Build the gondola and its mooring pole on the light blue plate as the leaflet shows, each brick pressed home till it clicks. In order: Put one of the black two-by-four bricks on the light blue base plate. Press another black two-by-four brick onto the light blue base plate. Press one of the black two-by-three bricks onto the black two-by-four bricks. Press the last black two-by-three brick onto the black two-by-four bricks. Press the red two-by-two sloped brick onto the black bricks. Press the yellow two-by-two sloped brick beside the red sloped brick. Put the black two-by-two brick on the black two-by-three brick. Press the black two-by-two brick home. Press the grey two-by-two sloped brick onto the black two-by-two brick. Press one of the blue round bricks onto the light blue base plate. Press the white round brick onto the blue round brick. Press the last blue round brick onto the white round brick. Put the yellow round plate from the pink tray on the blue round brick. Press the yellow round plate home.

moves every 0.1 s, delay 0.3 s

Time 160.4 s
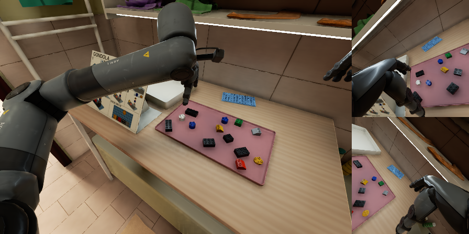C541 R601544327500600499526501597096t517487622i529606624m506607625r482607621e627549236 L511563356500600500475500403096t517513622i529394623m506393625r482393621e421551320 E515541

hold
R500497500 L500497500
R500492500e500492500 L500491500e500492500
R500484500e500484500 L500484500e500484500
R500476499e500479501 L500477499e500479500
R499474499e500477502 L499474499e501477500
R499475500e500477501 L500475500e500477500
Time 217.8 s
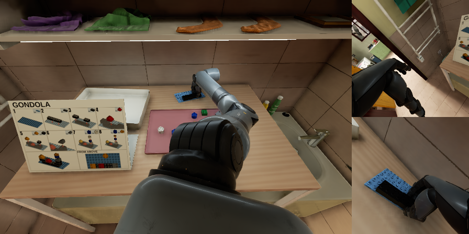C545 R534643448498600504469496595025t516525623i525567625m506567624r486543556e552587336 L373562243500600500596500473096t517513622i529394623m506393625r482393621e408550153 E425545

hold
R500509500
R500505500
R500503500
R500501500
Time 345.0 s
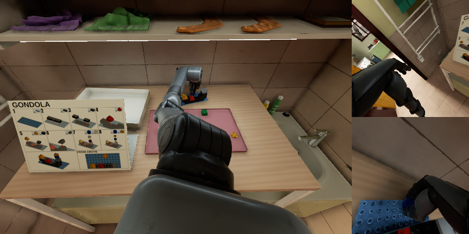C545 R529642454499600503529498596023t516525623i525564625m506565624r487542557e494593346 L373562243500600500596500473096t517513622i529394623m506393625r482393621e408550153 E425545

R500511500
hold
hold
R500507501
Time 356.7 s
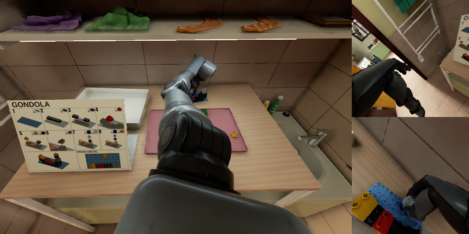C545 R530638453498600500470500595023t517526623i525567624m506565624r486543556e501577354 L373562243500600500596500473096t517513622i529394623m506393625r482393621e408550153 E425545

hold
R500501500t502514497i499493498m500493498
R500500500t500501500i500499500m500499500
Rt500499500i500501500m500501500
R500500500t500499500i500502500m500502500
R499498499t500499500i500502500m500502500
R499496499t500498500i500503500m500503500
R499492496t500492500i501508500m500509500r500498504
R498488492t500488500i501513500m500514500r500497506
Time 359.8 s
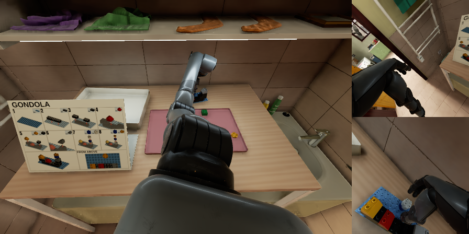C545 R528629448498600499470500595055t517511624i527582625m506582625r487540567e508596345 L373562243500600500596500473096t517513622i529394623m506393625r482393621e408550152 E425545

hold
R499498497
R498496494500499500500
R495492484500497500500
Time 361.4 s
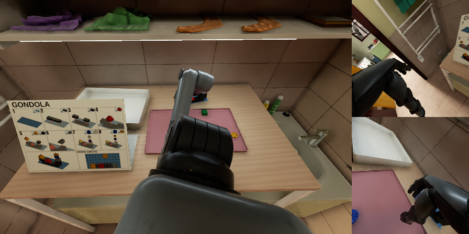C545 R507627391500600501441499581055t517511624i527582625m506582625r487540567e493623304 L373562243500600499596500473096t517513622i529394623m506393625r482393621e408550152 E425545

R487517466499494500500e465488472
R492514480e477491483
R496511491499498499500e487494492
R499507497e491495499
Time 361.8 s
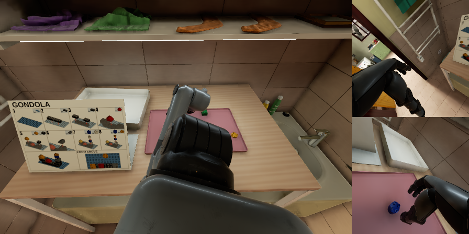C545 R500634372499600501433499574055t517511624i527582625m506582625r487540567e479621287 L373562243500600500596500473096t517513622i529394623m506393625r482393621e408550153 E425545

Re493496502
hold
hold
hold
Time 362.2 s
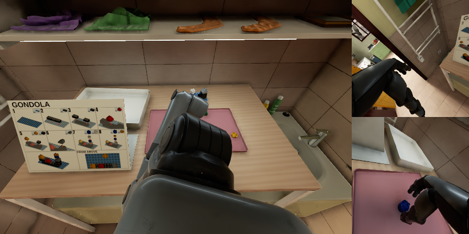C545 R498637369500600501432500573055t517511624i527582625m506582625r487540567e474619285 L373562243500600500596500473096t517513622i529394623m506393625r482393621e408550152 E425545

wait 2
R501505499t500505500i500495500m500495500e497498500
R502510498e494497498
R502513498t500505500i500495500m500495500e494496498
R502512498t500504500i500495500m500495500e494496498
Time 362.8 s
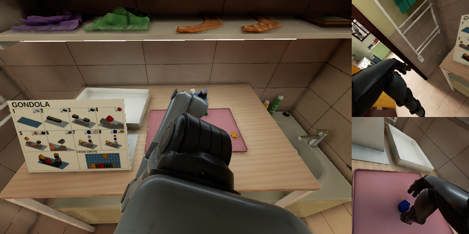C545 R499637369500600500432500573055t517511624i527582625m506582625r487540567e473618285 L373562243500600500596500473096t517513622i529394623m506393625r482393621e408550152 E425545

R500509499t500504500i500495500m500495500e493496500
R500506500t500504500i500495500m500495500e493496502
Rt500504500i500495500m500495500e493496503
Rt500504500i500495500m500495500
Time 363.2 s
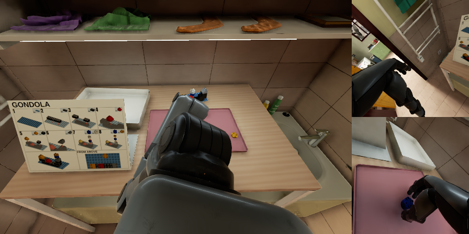C545 R499642368500600500432500573043t517516624i526576625m506576625r487540567e471617284 L373562243500600500596500473096t517513622i529394623m506393625r482393621e408550152 E425545

R500500500t500505500i500495500m500495500e493495504
Rt500505500i500495500m500495500e491494506
Rt500505500i500495500m500495500
Rt500502500i500499500m500499500e493495505
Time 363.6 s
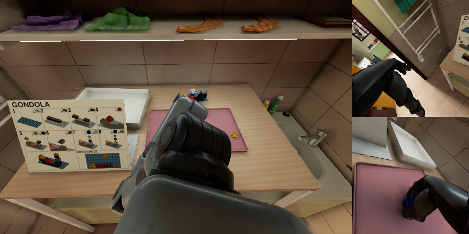C545 R499644368500600500432500573031t517522624i526569625m506569625r487540567e468615286 L373562243500600500596500473096t517513622i529394623m506393625r482393621e408550152 E425545

R501499501t501512497i500495499m500495498r500500499
R502497505500501500500t502523493i499490497m500490496r500500497e492494513
R505490516500503500500t503529490i499486495m500487494e489489528
R509484527499505500500r500500497e490485541
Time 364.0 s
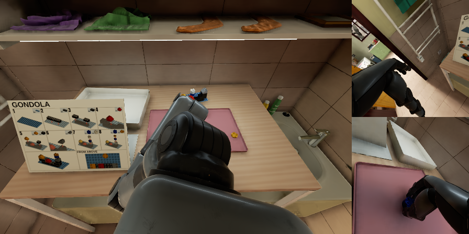C545 R499644369500600500432500573027t517523624i525567625m506566625r487540567e465613288 L373562243500600500596500473096t517513622i529394623m506393625r482393621e408550152 E425545

R514478540499506500500t503528490i499484495m500485493r500500497e500488550
R517473550500507500500m500485494r500500497e511491553
R521471557501509500500r500500497e518490553
R521473560501510500500e522488550
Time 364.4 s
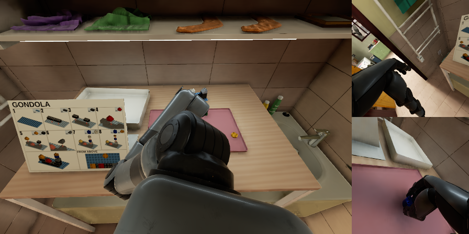C545 R502639377500600500436500576023t517526623i525566624m506566624r487540563e462608304 L373562243500600500596500473096t517513622i529394623m506393625r482393621e408550152 E425545

R522479561501510500500r500501497e525486547
R522486561500510500500
R521492562501510500500
R521498562501510500500r500501498
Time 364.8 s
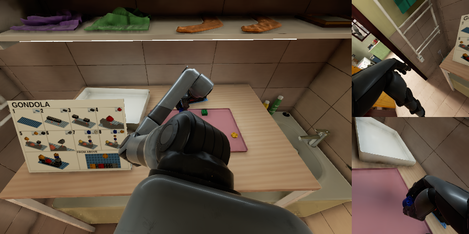C545 R511627402500600500446500584023t517526623i525566625m506566625r487540560e471603326 L373562243500600500596500473096t517513622i529394623m506393625r482393621e408550152 E425545

R521501561501510500500
R520502559502510499500
R518505553502509499500
R515508544502508500500
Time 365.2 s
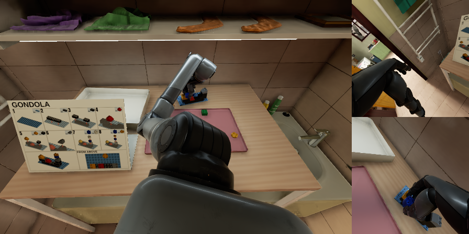C545 R521624428499600498459501591023t517526623i525566625m506566625r487542557e486595342 L373562243500600500596500473096t517513622i529394623m506393625r482393621e408550152 E425545

R510511531502505500500
R505513518501503500500
R502512509
R500509503
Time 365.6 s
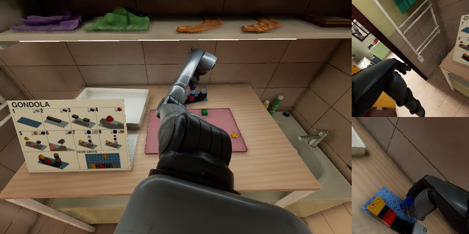C545 R528626449500600499470501595023t517526623i525566625m506566625r486542556e500587350 L373562243500600500596500473096t517513622i529394623m506393625r482393621e408550152 E425545

R499506500
R500504499
hold
hold
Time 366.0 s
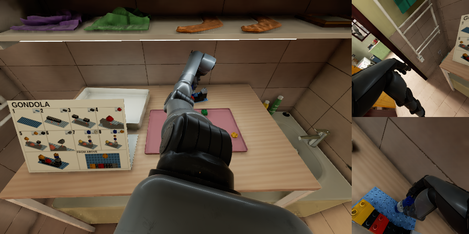C545 R529631452500600499471501596023t517526623i525566625m506566625r486542556e503586351 L373562243500600500596500473096t517513622i529394623m506393625r482393621e408550152 E425545

hold
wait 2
R499500499501500501500
R499501499502500501500
hold
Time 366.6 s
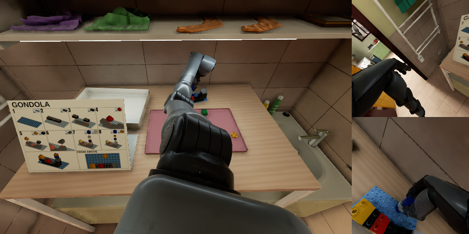C545 R529631452500600500472500596023t517526623i525566625m506566625r486542556e503586351 L373562243500600500596500473096t517513622i529394623m506393625r482393621e408550152 E425545

R500500499501499501500
R500500499
hold
hold
